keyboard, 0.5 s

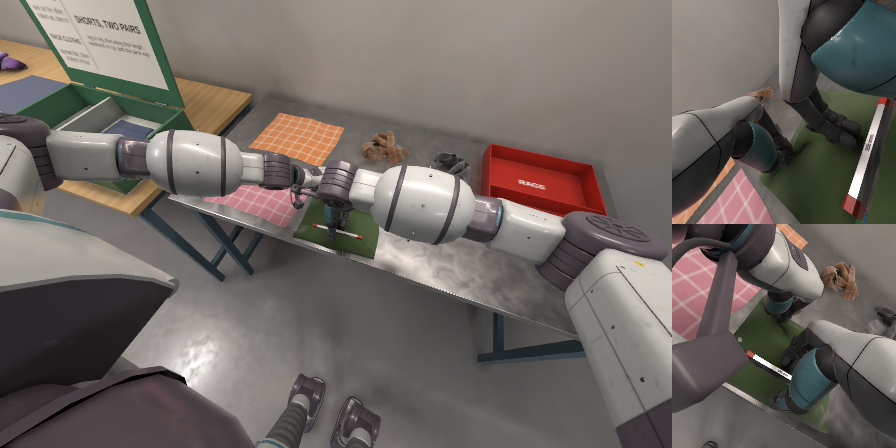R -1 629 385, -9 95 -31, 28 32 90, 51, tips 21 22 153, 30 94 154, 6 94 154. L -27 644 520, 12 98 13, -80 17 -58, 0, tips 17 -50 153, 29 -60 154, 5 -65 155. Base. Head 24 57. Camera 671, 0 84 54, 100 0 0

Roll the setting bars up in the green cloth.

R> d6 r17 w1 i5 l2
